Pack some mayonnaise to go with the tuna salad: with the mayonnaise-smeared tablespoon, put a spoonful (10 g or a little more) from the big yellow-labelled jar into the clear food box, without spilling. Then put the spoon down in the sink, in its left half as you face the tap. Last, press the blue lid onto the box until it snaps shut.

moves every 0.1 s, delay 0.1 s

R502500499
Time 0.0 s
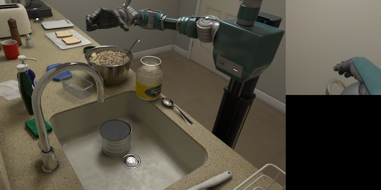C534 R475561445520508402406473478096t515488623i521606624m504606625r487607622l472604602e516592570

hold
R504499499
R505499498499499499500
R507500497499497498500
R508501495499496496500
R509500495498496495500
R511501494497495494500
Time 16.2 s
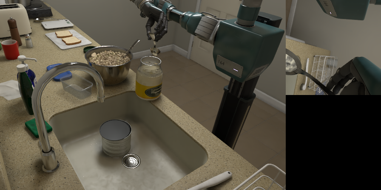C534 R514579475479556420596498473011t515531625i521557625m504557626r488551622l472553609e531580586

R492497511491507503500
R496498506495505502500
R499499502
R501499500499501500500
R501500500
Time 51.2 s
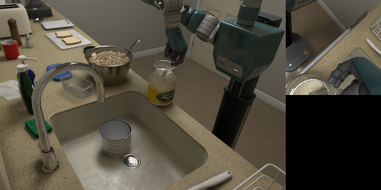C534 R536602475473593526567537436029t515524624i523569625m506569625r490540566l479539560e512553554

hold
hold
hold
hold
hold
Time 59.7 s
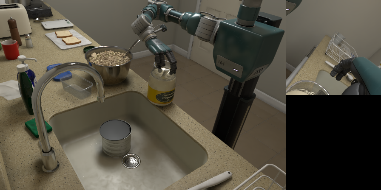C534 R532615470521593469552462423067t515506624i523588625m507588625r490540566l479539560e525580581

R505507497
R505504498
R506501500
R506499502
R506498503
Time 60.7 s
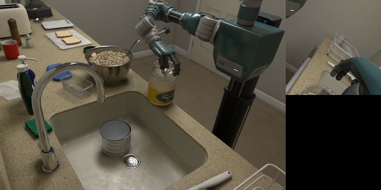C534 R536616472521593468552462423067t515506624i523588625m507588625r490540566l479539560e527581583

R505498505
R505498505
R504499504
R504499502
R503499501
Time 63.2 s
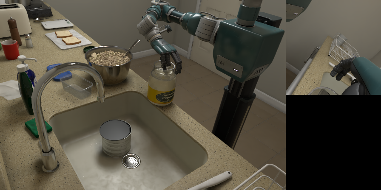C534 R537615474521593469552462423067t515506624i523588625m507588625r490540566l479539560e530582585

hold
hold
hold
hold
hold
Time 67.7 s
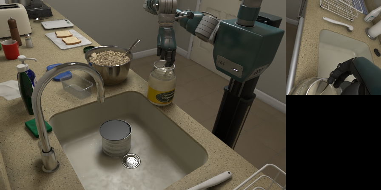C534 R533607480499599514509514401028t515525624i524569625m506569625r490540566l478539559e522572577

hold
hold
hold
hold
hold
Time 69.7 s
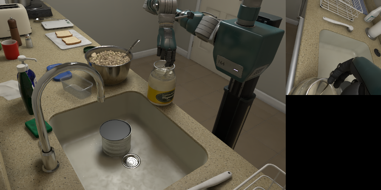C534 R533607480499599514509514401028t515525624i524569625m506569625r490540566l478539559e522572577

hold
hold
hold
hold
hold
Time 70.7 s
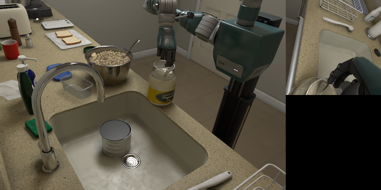C534 R533607480499599514509514401028t515525624i524569625m506569625r490540566l478539559e522572577

hold
hold
hold
hold
hold
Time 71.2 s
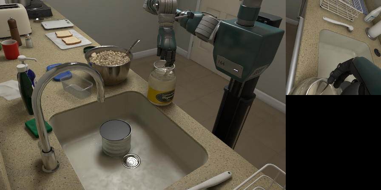C534 R533607480499599514509514401028t515525624i524569625m506569625r490540566l478539559e522572577

hold
hold
hold
hold
hold
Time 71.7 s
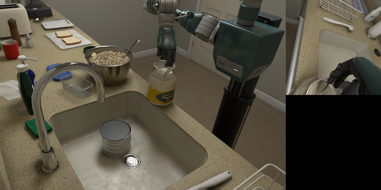C534 R533607480499599514509514401028t515525624i524569625m506569625r490540566l478539559e522572577

hold
hold
hold
hold
hold
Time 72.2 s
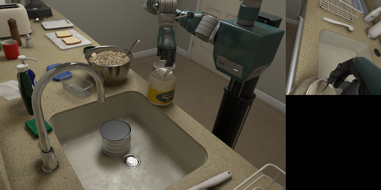C534 R533607480499599514509514401028t515525624i524569625m506569625r490540566l478539559e522572577

hold
hold
hold
hold
hold
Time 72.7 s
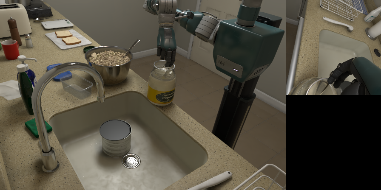C534 R533607480499599514509514401028t515525624i524569625m506569625r490540566l478539559e522572577

hold
hold
hold
hold
hold
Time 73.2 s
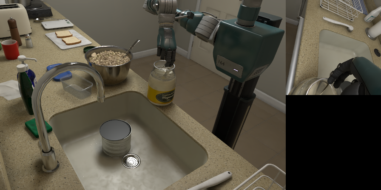C534 R533607480499599514509514401028t515525624i524569625m506569625r490540566l478539559e522572577

hold
hold
hold
hold
hold
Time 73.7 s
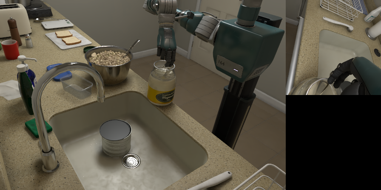C534 R533607480499599514509514401028t515525624i524569625m506569625r490540566l478539559e522572577

hold
R500503499
R499505498
R499505499
R501504499
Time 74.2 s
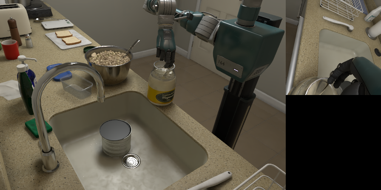C534 R533609480499599514509514401028t515525624i524569625m506569625r490540566l478539559e522573577

R502503499
R502502499
hold
hold
hold
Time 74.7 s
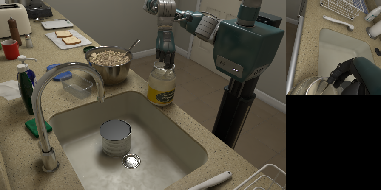C534 R533610480499599514509514401028t515525624i524569625m506569625r490540566l478539559e522573577

hold
hold
hold
hold
hold
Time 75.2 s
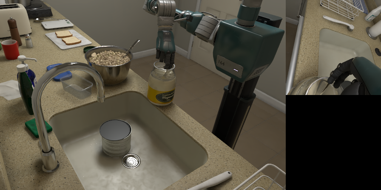C534 R533610480499599514509514401028t515525624i524569625m506569625r490540566l478539559e522573577

hold
hold
hold
hold
hold
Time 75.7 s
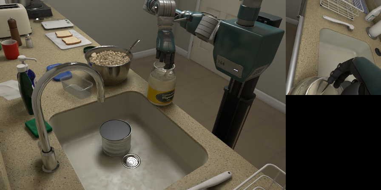C534 R533610480499599514509514401028t515525624i524569625m506569625r490540566l478539559e522573577

hold
hold
hold
hold
hold
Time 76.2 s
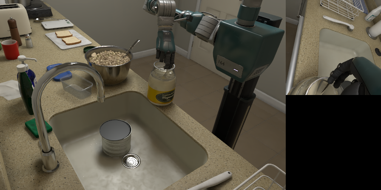C534 R533610480499599514509514401028t515525624i524569625m506569625r490540566l478539559e522573577

hold
hold
hold
hold
hold
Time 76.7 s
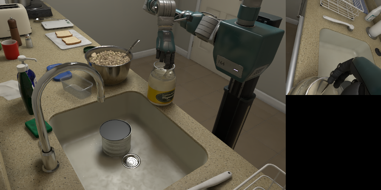C534 R533610480499599514509514401028t515525624i524569625m506569625r490540566l478539559e522573577

hold
hold
hold
hold
hold
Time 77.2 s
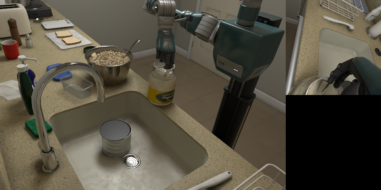C534 R533610480499599514509514401028t515525624i524569625m506569625r490540566l478539559e522573577

hold
hold
hold
R501500500
R501501500
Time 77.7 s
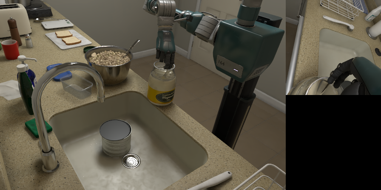C534 R533610480499599514509514401028t515525624i524569625m506569625r490540566l478539559e522573577

hold
hold
hold
hold
R502501500
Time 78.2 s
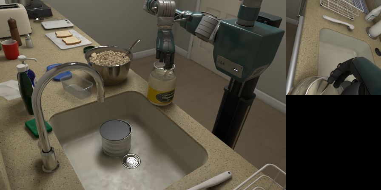C534 R533610480499599514509514401028t515525624i524569625m506569625r490540566l478539559e522573577

Ri500500501
hold
hold
hold
hold
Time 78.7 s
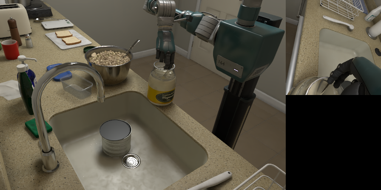C534 R533610480499599514509514401028t515525624i524569626m506569625r490540566l478539559e522573577

hold
hold
R501501501
R500500502
R499500503
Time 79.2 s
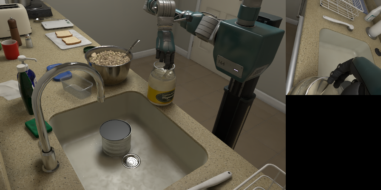C534 R532610480499599514509514401029t515525624i524570626m506569625r490540566l478539559e522573577

R498500504i500499499
R498500504
R498499504
R497499504
R497499505i499498500
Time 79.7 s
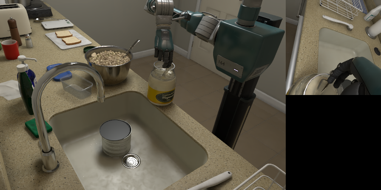C534 R531609482499599514509514401029t515525624i524570625m506569625r490540566l478539559e524575579

R498499505
R498500505
R497500505
R497500506
R497501506
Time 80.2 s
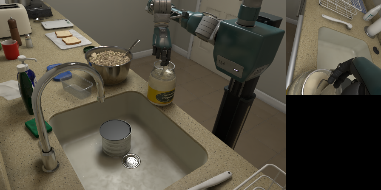C534 R529608484499599513509513401028t515525624i523569625m506569625r490540566l478539559e525576581

R497501505
R497501505
R498502505
R499502503
Ri500499501
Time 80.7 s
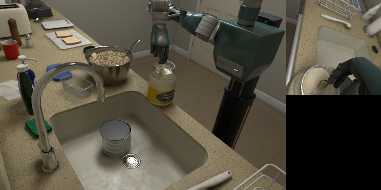C534 R527607486499599513509513401028t515525624i523568625m506569625r490540566l478539559e527577582

hold
hold
hold
hold
hold
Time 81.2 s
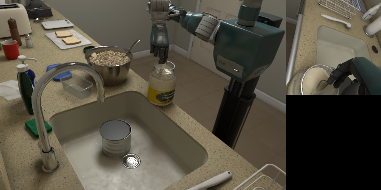C534 R527607486499599513509513401028t515525624i524568626m506569625r490540566l478539559e527577582

hold
hold
Ri500501500
hold
hold
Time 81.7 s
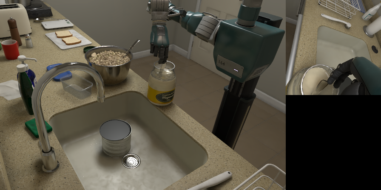C534 R527607486499599513509513401028t515525624i524569625m506569625r490540566l478539559e527577582

hold
hold
hold
hold
hold
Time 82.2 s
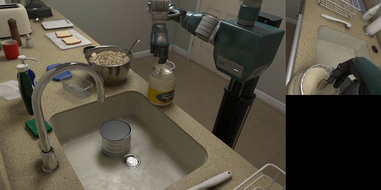C534 R527607486499599513509513401029t515525624i524569625m506569625r490540566l478539559e527577582

Ri500499500
hold
hold
hold
hold
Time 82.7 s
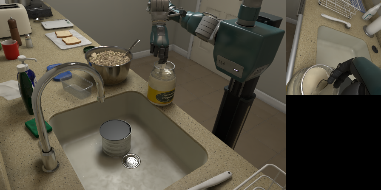C534 R527607486499599513509513401028t515525624i524569625m506569625r490540566l478539559e527577582

hold
hold
hold
hold
hold
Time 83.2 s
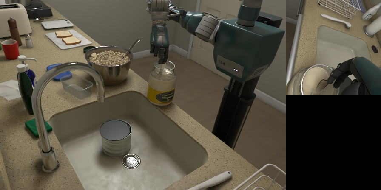C534 R527607486499599513509513401028t515525624i524569625m506569625r490540566l478539559e527577582

hold
hold
hold
hold
Ri500499501
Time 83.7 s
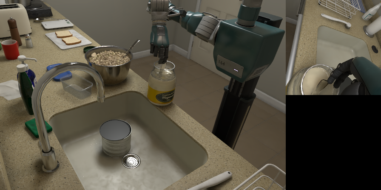C534 R527607486499599513509513401028t515525624i524569625m506569625r490540566l478539559e527577582

hold
hold
hold
Ri499500500
hold
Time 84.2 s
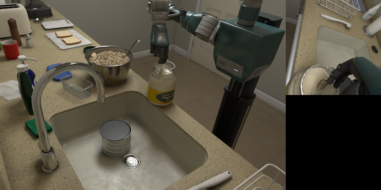C534 R527607486499599513509513401028t515525624i524568626m506569625r490540566l478539559e527577582

R502502500
R502500497501499500500
R504499494501495500500
R506499493501492501500
R509500493502489501500
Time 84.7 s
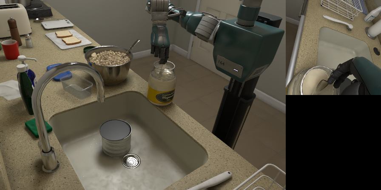C534 R528607485498599514515514402028t515525624i523569626m506569625r490540566l478539559e524575580

R510503494502487501500
R508507496502489500500i501500499
R505510499
R502511501501498501500
R501510501501499501500
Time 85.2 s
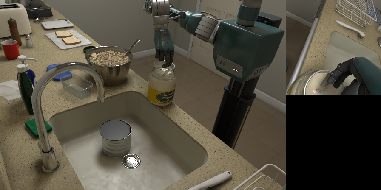C534 R530611483495599516529517406028t515525624i524568625m506569625r490540566l478539559e522574577

R501509500501500500500
R501508500501500500500
R501506500m500502501
Rm500504501
Rm500505501
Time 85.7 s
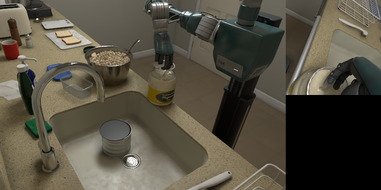C534 R530614484495598517529518406027t515525624i524569625m506565624r490540566l478539559e522575577

Rm500506501
Rm500507502
hold
Rm500507502
hold
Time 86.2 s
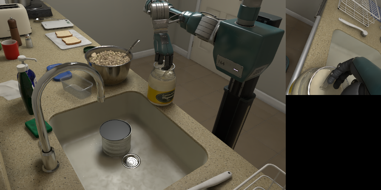C534 R530614484495598517529518406028t515525624i524569625m506567625r490540566l478539559e522575577

Rt500504500i500497500m500498501
Rm500496500
Rt500504500i500497500m500495500
Rt500504500i500496500m500495500
Rt500504500m500495500
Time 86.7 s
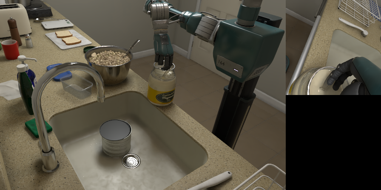C534 R530614483495598517529518406020t515529624i524566625m506563625r490540566l478539559e522575577

R502500500i500496500m500495500
Rt500504500i500496500m500495500
Rt500504500i500496500m500495500
Rt500504500i500496500m500495500
Rt500504500i500496500m500495500
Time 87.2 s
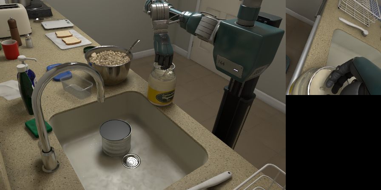C534 R530615484495598518529518406006t515536624i524559625m507555625r490540566l478539559e522575577

Rt500504500i500496500m500496500
Rt500504500i500496500m500497500
Rt500504500i500496500
Rt500504500i500496500
Rt500502499i499499500m500498499
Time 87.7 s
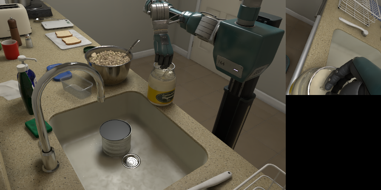C534 R530615484495598518529518406000t516541624i524553625m507551626r490540566l478539559e522575577

Rt501512496i498495498m499494497r500500498l501500499
Rt502523489i497489495m498488493r500500497l501500497
Rt503530485i497486493m498486491
Rt502520491i498490496m500491494r500500497l501500497
Rt501508497i498495498m502499499r500500497l501500498
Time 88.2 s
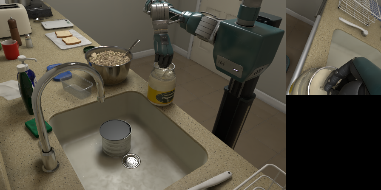C534 R530615484495598518529518406000t516549621i526551625m505545622r490540563l479539557e522575577

Rt499497501i498500500m500503502l500500498
Rt498496501i499500500m500504503r500500497l500500498
Rt498496500l500500498
Rm500503502r499501499l500501499
Rt499497500r499502500
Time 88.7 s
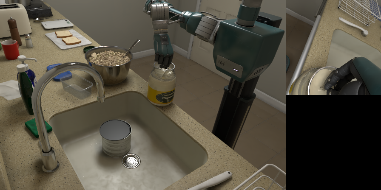C534 R530615484495598518529518406000t517546622i525554626m505546623r490540559l479540554e522575577

Rl500501501
Rm500504502
Rr500500501
Rm499504502
hold
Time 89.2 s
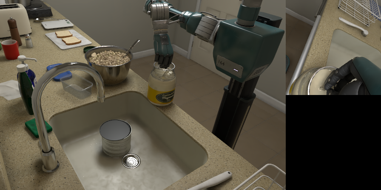C534 R530615484495598518529518406000t517546622i525554626m505546623r490541560l479541554e522575577

Rt499497501
hold
hold
hold
hold
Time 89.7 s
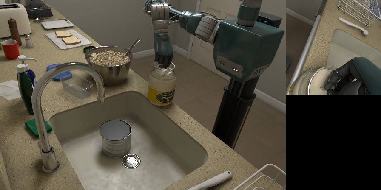C534 R530615484495598518529518406000t516545622i525554625m504547624r490541560l479541555e522575577

hold
hold
hold
hold
Ri499498499
